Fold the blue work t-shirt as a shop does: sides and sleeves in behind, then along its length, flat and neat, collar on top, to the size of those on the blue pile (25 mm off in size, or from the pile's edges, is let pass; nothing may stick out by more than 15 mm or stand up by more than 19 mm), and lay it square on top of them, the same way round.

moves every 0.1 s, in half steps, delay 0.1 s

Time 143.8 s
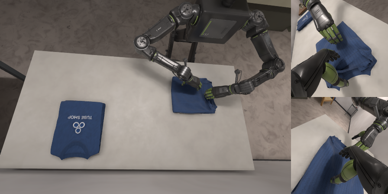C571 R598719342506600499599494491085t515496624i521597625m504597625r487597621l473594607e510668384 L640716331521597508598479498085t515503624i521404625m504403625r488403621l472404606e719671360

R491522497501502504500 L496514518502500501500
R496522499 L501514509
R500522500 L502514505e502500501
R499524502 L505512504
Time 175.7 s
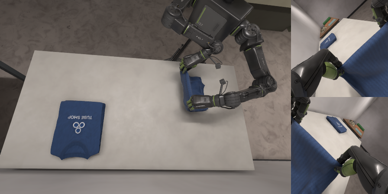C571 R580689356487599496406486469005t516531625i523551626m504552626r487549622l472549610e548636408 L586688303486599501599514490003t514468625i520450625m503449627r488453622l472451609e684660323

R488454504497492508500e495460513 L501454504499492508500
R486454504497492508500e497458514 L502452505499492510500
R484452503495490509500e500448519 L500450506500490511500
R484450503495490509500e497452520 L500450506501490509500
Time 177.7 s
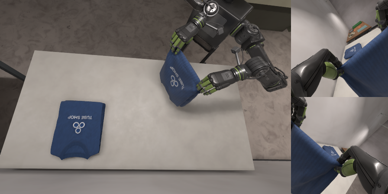C571 R550641357466589469434454440005t516532625i523551626m504552626r487548622l472549610e532604444 L576640310457589486585546527003t513468625i520450625m503449627r488453622l472451609e683647322

R459474509494488504500e469514540 L481472519497488508500
R459474509494488504500 L480474521498488506500
R460476511494488504500 L477474522496488505500
R460478511494488504500 L475478523497488503500
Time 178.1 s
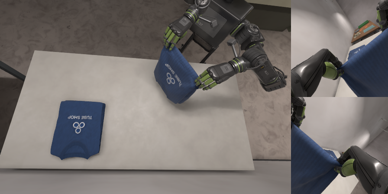C571 R540636358466587463441450436004t516532625i523551626m503551626r487548622l472549610e525606453 L572635314454587480580550534003t513468625i520450625m503449627r488453622l472451609e678645322

R458478511495490502500 L475478523497488503500
R458480511497490503500 L475480523498490506500
R461482509497490503500 L477482524498490506500e470484500
R463484510495490502500 L477484524497490503500e470482500
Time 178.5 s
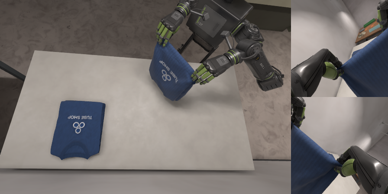C571 R531632359467585458448447433004t517532625i523551626m503551626r487548622l472549610e520610462 L566631318453585475575553540003t513468625i520450625m503449627r488453622l472451609e671642321

R464484513495490502500 L477484524497490503500
R466484511497490503500 L475486523499492504500
R467488510497492503500 L477490522499492504500
R469490508497492503500 L481490519499492504500
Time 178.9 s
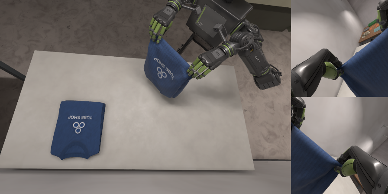C571 R523630361469583454453444431004t517532625i523551626m503551626r487548622l472549610e517614469 L561628322453583470571555544003t512468625i520450625m503449627r488453622l472451609e664639321

R471490509497494503500 L481490517499494504500
R476490508497494501500e496508522 L484490516499494504500
R487494506497496501500 L492494512
hold
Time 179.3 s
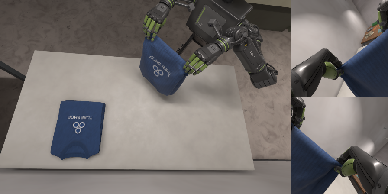C571 R518628362470582451457443430004t517532625i523551626m503551626r487548622l472549610e516616474 L557627325453582468568557546003t512468625i520450625m503449627r488453622l472451609e659638322

R504498501
hold
R502498501
hold
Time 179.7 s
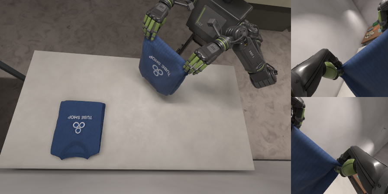C571 R518628362470582451457442430004t517532625i523551626m503551626r487548622l472549610e516616474 L557627325452582468568557546003t512468625i520450625m503449627r488453622l472451609e658638322

hold
L502498501
hold
hold
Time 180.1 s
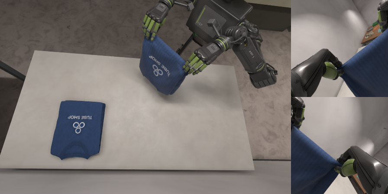C571 R518628362470582451457442430004t517532625i523551626m503551626r487548622l472549610e516616474 L557627325452582468568557546003t512468625i520450625m503449627r488453622l472451609e659638322

L504498501
hold
hold
hold
hold
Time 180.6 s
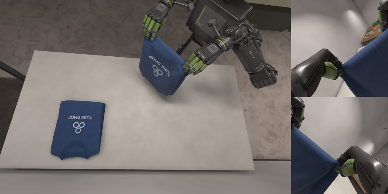C571 R518628362470582451457442430004t517532625i523551626m503551626r487548622l472549610e516616474 L557627325452582468568557546003t512468625i520450625m503449627r488453622l472451609e659638322

hold
hold
hold
hold
L501498503
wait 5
B502497501
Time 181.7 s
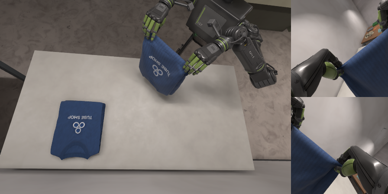C571 R518628362470582451457442430004t517532625i523551626m503551626r487548622l472549610e516616474 L557627325452582468568557546003t512468625i520450625m503449627r488453622l472451609e659638322

B504493504
B507488507
B509483510
B512478513
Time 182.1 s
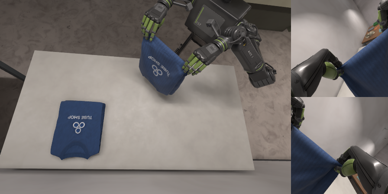C571 R515628361471582451459442429004t517532625i523551626m503551626r487548622l472549610e510616473 L555627325453582467567557548003t512468625i520450625m503449627r488453622l472451609e656638324

B515474515
B517470517
B519466520
B522462523
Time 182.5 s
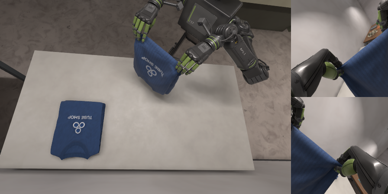C571 R505628359473582449462443427004t517532625i523551626m503551626r487548622l472549610e494616470 L546627324455582465564557551003t512468625i520450625m503449627r488453622l472451609e647638329

B524458525
B526455526
B528452528
B530449530
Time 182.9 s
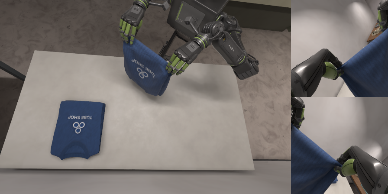C571 R490628353477582447468442425004t517532625i523551626m503551626r487548622l472549610e471616463 L534627323458582461560557556003t512468625i520450625m503449627r488453622l472451609e635638335

B531446532
B533444533
B534442534
B535441535
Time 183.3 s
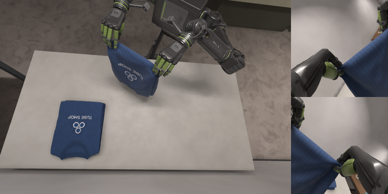C571 R472628345483582445476442422004t517531625i523551626m503551626r487548622l472549610e442616452 L519627319462582457554557562003t512468625i520450625m503449627r487453622l472451609e618638342

B536439536
B537438537
B537437538
B537437537
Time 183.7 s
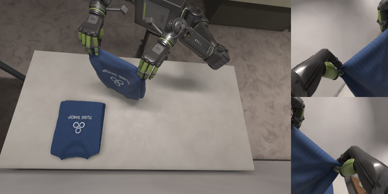C571 R453628334489582443485442420004t518531625i523551626m503551626r487548622l472549610e411616437 L503627313467582453547557567003t511468625i520450625m503449627r487453622l472451609e599638347

B537437537
B537438537
B536439537
B536440536
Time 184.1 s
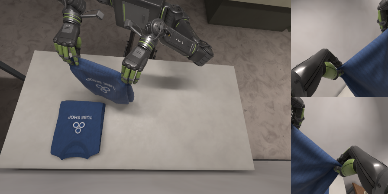C571 R435628321496582443494442418004t518531625i523551626m503551626r487548622l472549610e382616418 L487627306473582450539557572003t511468625i520450625m503449627r487453622l472451609e579638350

B535441535
B534442534
Rt500529489 B532444533
B531447531
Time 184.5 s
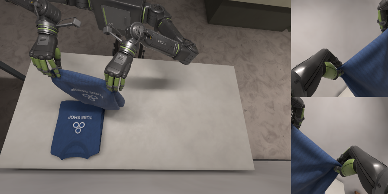C571 R419628304503582443504442418004t518531625i523551626m503551626r487548622l472549610e357616398 L472627296479582447530557576003t511468625i520451625m503449627r487453622l472451609e560638351

B529450529
B527453528
B526456527
B524459524
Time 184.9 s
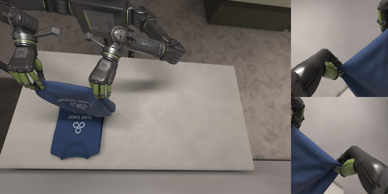C571 R409628293507582443510442419004t518531625i523551626m503551626r487548622l472549610e338616379 L463627289483582445524557578003t511468625i520451625m503449627r487453622l472451609e545638350

B521463521
B518467519
B516471517
B514475515
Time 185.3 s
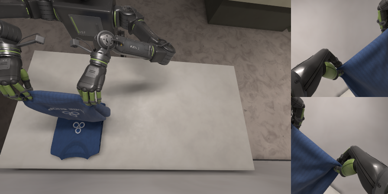C571 R402628284511582443515442420004t518531625i523551626m503550626r487548622l472549610e326616365 L456627283486582444519557580003t511468625i520451625m503449627r487453622l472451609e534638349

B512480512
B509485509
B506489506
B503494504
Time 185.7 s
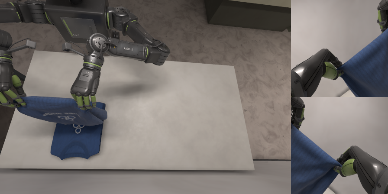C571 R399628279512582444517442420004t518531625i523551626m503550626r487548622l472549610e321616358 L453627279488582444517557580003t511468625i520451625m503449627r487453622l472451609e529638348

hold
hold
hold
hold
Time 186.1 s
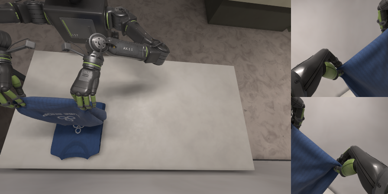C571 R400628279512582444518442420004t518531625i523551626m503550626r487548622l472549610e320616357 L454627280488582444516557580003t511468625i520451625m503449627r487453622l472451609e528638348

hold
hold
hold
hold
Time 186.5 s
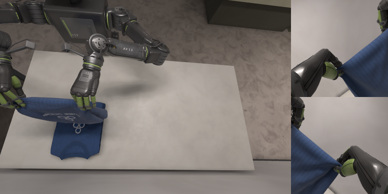C571 R399628279512582444518442420004t518531625i523551626m503550626r487548622l472549610e320616357 L453627279488582444517557580003t511468625i520451625m504449627r487453622l472451609e528638348

hold
hold
R499498502
hold
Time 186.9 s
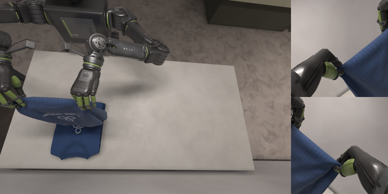C571 R399628279512582444518442420004t518531625i523551626m503550626r487548622l472549610e320616357 L453627279488582444517557580003t511468625i520451625m504449627r487453622l472451609e528638348

hold
hold
hold
hold
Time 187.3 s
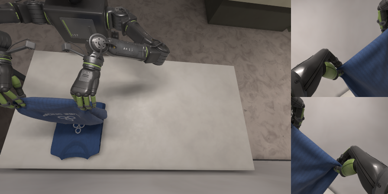C571 R399628279512582444518442420004t518531625i523551626m503550626r487548622l472549610e320616357 L453627279488582444517557580003t511468625i520451625m503449627r487453622l472451609e528638348

hold
hold
hold
hold
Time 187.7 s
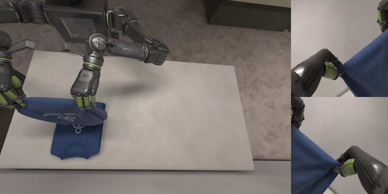C571 R399628279512582444518442420004t518531625i523551626m503550626r487548622l472549610e320616357 L453627279488582444517557580003t511468625i520451625m504449627r487453622l472451609e528638348

hold
hold
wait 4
R497498490 L497498490
R495498479498500499500 L495498479497500501500
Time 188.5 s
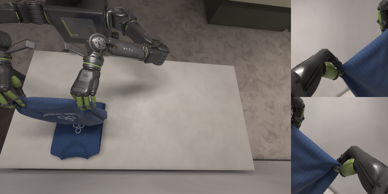C571 R399628278512582444518442420004t518531625i523551626m503550626r487548622l472549610e320617357 L453627278488582444516557580003t511468625i520451625m504449627r487453622l472451609e528638347

R493498472496500499500 L493500472
R492498469 L492500468496500501500
R490498469496500499500 L490498467
R490500467496500501500 L491498465496500501500
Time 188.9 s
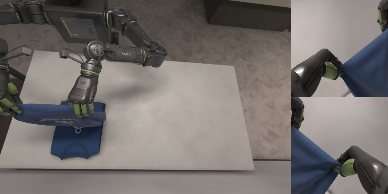C571 R397629270513581442517441421004t518531625i523551626m503550626r487548622l472549610e321619355 L451628271488581442516559579003t511468625i520451625m503449627r487453622l472451609e525639345

R492498463494502500500 L492498463496500501500
R491500461 L491500461496500501500
R491500459496500499500e510504489 L492500457495500502500
R491500459494500498500 L490502456493502502500
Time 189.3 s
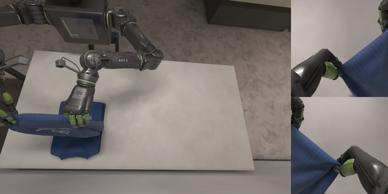C571 R395629261513579440516439423004t518531625i523551626m503550626r487548622l472549610e323620352 L449628261487579440516561577003t511468625i520451625m503449627r487453622l472451609e520640342

R490500456494500498500 L491500454
R490502456494500498500 L491500454496500501500
R491500454494502500500 L491502452493500502500e475500487
R491502454494502500500 L491504452493500502500
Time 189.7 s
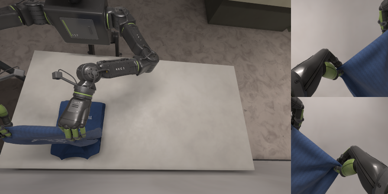C571 R393630250513576437515436425004t518532625i523551626m503550626r487548622l472549610e326623349 L447629250486576437517564575003t511468625i520451625m503449627r487453622l472451609e515641339

R491502452494500498500 L492500451493500502500
R491502448494500498500e524508479 L491502446
R490502444494500500500e531506477 L490504444496500501500
R492504444494500500500e535510474 L491506442493500502500
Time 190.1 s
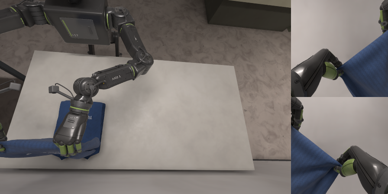C571 R390631238513574434515433427004t518532625i523551626m503550626r487548622l472549610e331624345 L444629237485574435516567572003t511467625i520451625m503449627r487453622l472451609e507641335

R492506444494502498500 L493506442
R493504447494502498500 L493506447495500502500
R493506453494500500500 L495508454493502502500
R495504460494500500500 L497510461
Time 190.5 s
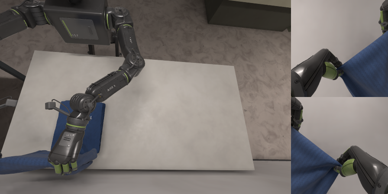C571 R388633225513572432514430430004t518532625i523551626m503550626r487548622l472549610e338628340 L442631224484572432516570570003t511467625i520451625m503448627r487453622l472451609e497642332

R497506471494502498500 L498508470496500501500
R498508480494502498500 L497508478493500502500
R498512487 L500512487
R501512492496500501500 L501514492
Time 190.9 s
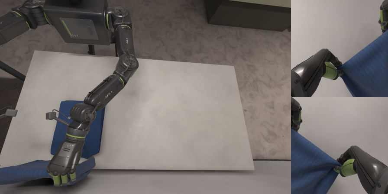C571 R388636219513569429513428432004t518532625i523551626m503551626r487548622l472549610e342631337 L442634218483569430516572567003t511467625i520451625m503448627r487453622l472451609e492643331

R502516494 L499514496497500501500
R501518496498500499500 L501518496
R501518496498500499500 L503520499
R501520498 L503520499498500499500
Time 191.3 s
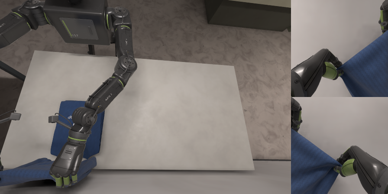C571 R388640217513568428513427433004t518532625i523551626m503551626r487548622l472549610e343634336 L442638216483569429516573567003t511467625i520451625m503448627r487453622l472451609e490645331

R502520501498500499500 L502520501
R502520501 L502520501497500501500
R502518501498500499500 L501518503
R501518503498500499500 L501518503497498501500
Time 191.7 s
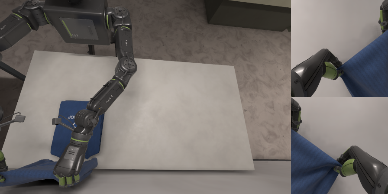C571 R388645217513568428512426433004t518532625i523551626m503551626r487548622l472549610e343638335 L442643215483568428516574566003t511467625i520451625m503448627r487453622l472451609e491648331

R501516503e503514499 L501516503
R501514503498500499500e506508496 L501514504498500499500
R501506504
L501502504
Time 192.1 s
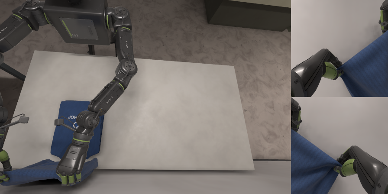C571 R388648216514567427512426434004t518532625i523551626m503551626r487548622l472549610e343640335 L442647215483567428516574565003t511467625i520451625m503448627r487453622l472451609e491651331

hold
hold
hold
hold
R503496503 L502496505
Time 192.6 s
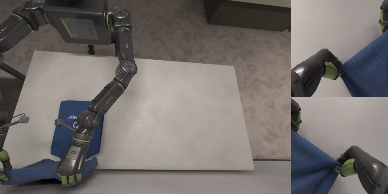C571 R388648217514567427512426434004t518532625i523551626m503551626r487548622l472549610e342640335 L442647215483567428516574565003t511467625i520450625m503448627r487453622l472451609e491651331

R504496506 L504496508
R504496506
hold
hold
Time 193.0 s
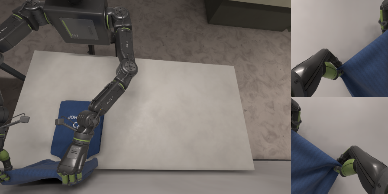C571 R388648217514567427512426434004t518532625i523551626m503551626r487548622l472549610e343640335 L442646215483567428516574565003t511467625i520451625m503448627r487453622l472451609e492651331

hold
hold
hold
hold
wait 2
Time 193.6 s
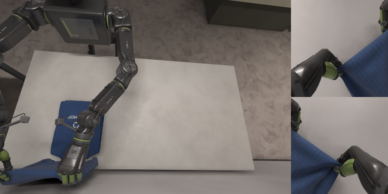C571 R388648217514567427512426434004t518532625i523551626m503551626r487548622l472549610e343640335 L442646215483567428516574565003t511467625i520451625m503448627r487453622l472451609e492651331

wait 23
R502502507 L502502507
R500508511 L500508511
R500514513 L502512513
R501516515 L503514516e511510500
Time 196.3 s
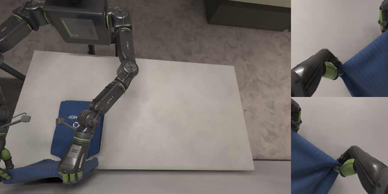C571 R388650218514567427512426434004t518532625i523551626m503551626r487548622l472549610e341642335 L442648217483567428516574565003t511467625i520451625m503448627r487453622l472451609e493653331

R502516518 L502516518
R502512520 L502514520
R501514522 L501514522
R500512523 L500512523
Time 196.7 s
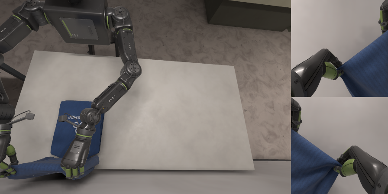C571 R388654221514567427512426434004t518532625i523551626m503551626r487548622l472549610e337646337 L442652220483567428516574565003t511467625i520451625m503448627r487453622l472451609e498657332

R501514526 L501510526
R501512528 L503512529
R502510530 L502510530
R499510532 L501510532
